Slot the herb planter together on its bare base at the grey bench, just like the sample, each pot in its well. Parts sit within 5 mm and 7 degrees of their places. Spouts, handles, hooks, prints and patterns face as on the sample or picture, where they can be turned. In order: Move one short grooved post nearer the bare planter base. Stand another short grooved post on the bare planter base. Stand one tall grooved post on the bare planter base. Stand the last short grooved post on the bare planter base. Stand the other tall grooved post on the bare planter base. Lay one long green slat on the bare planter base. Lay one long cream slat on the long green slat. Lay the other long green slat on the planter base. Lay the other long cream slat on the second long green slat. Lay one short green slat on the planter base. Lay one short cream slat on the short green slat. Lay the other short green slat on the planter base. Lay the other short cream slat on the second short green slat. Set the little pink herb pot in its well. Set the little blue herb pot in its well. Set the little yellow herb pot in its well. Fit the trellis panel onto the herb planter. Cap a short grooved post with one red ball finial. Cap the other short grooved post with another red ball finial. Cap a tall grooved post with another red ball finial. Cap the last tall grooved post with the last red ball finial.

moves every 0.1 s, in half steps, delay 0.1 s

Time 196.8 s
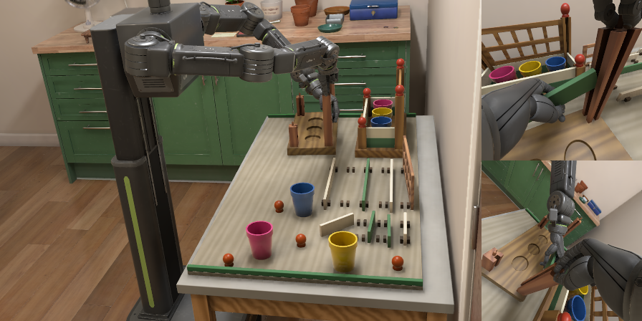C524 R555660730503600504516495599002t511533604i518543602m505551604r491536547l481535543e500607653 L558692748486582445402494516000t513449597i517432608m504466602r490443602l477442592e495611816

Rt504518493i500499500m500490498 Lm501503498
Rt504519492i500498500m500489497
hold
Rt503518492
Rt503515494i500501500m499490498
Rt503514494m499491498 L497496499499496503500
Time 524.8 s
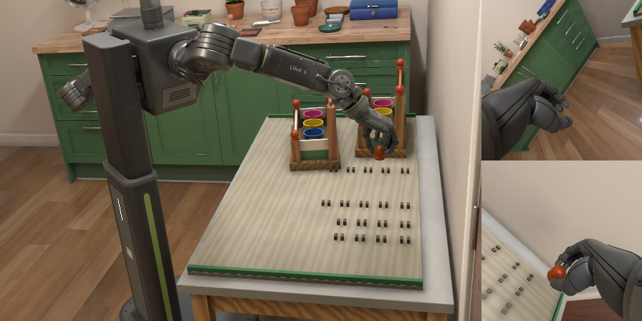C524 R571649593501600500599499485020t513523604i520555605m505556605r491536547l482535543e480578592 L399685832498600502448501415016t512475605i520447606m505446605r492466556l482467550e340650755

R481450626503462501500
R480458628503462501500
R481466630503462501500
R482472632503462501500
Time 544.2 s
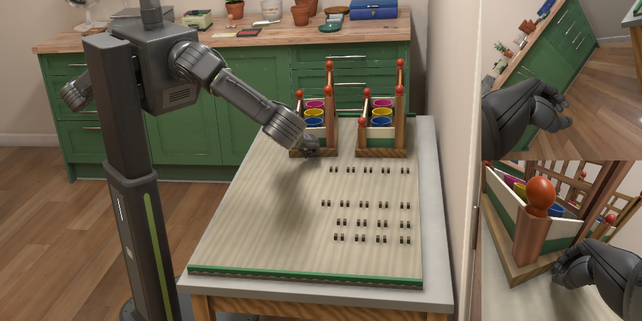C524 R537711719503594535591483539007t513530605i520551606m505548605r492534555l482533550e516645625 L399685832498600502448501415016t512475605i520447606m505446605r492466556l482467550e340651755

R504468447t500484500i502535495m500516500
R507448429500498500500t500485500i500527494m500515500
R509428425493492499500i497501499m500509500
R512414431485482500500i497485503
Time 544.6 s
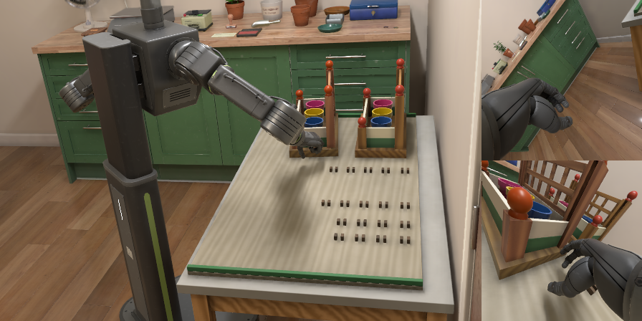C524 R538704710503594535590482539050t513514605i522588602m505566605r492534555l482533550e515639618 L399685832498600502448500415016t512475605i520447606m505446605r492466556l482467550e340651755

R516404444478474499500i498482503
R517396455476468500500
R517392466475468498500i500495500
R516388473475468498500
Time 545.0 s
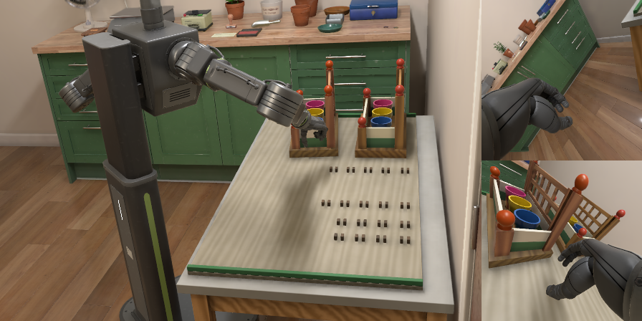C524 R540687700499597523583488555045t513510605i520569605m505568605r492534555l482533550e513622608 L399685832498600502448500415016t512475605i520447606m505446605r492466556l482467550e340651755

R511386482474468497500
R510384489476468496500
R506398495478472495500
R502416499482478495500
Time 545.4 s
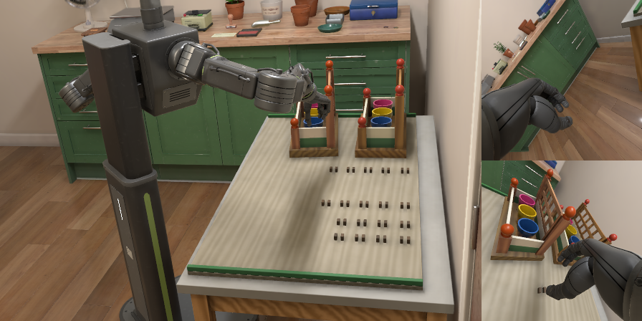C524 R543665696499600506569497572045t513511605i520568605m505568605r492534555l482533550e511611604 L399685832498600502448500415016t512475605i520447606m505446605r492466556l482467550e340651755

R498444501488484497500
R498472501
hold
hold
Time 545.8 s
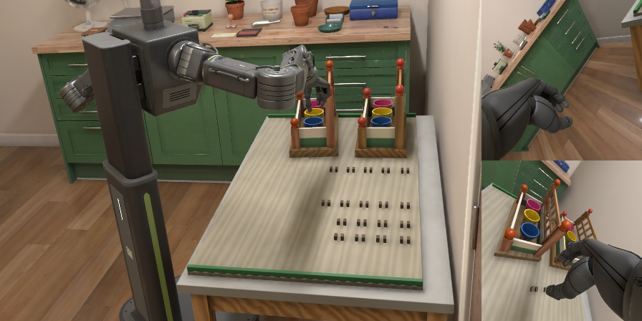C524 R543658696500600500564500577045t513511605i520568605m505568605r492534555l482533550e512610605 L399685832498600502448500415016t512475605i520447606m505446605r492466556l482467550e340651755

hold
hold
hold
R501500502
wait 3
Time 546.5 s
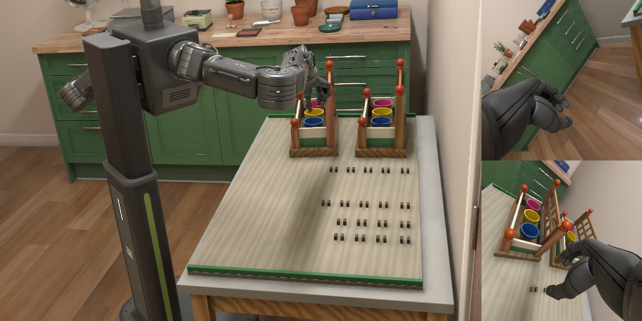C524 R543658696500600500564500577045t513511605i520568605m505568605r492534555l482533550e512610605 L399685832498600502448500415016t512475605i520447606m505446605r492466556l482467550e340651755

hold
hold
hold
hold
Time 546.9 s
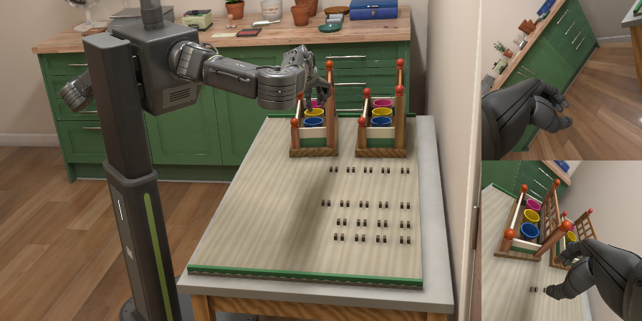C524 R543658696500600500564500577045t513511605i520568605m505568605r492534555l482533550e512610605 L399685832498600502448500415016t512475605i520447606m505446605r492466556l482467550e340651755

hold
hold
hold
hold
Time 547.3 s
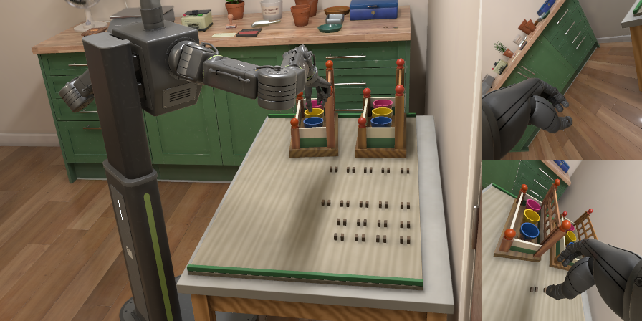C524 R543658696500600500564500577045t513511605i520568605m505568605r492534555l482533550e512610605 L399685832498600502448500415016t512475605i520447606m505446605r492466556l482467550e340651755

done
